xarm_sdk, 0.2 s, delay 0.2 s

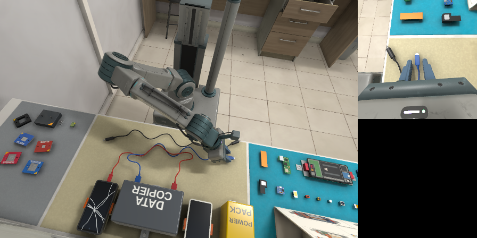R 407 251 20, -8 61 -79, 99 13 0, 25. Base. Camera 753 95 700, -56 -7 -82, -21 98 6
arm.set_servo_cartesian([406.8, 251.2, 19.6, 179.8, -37.6, 97.4])
arm.set_gripper_position(190)
base.move(0.0, 0.0, 0.0)

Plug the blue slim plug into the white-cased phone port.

arm.set_servo_cartesian([405.3, 259.6, 17.2, 179.8, -37.6, 97.4])
base.move(-0.1, 0.0, 0.0)
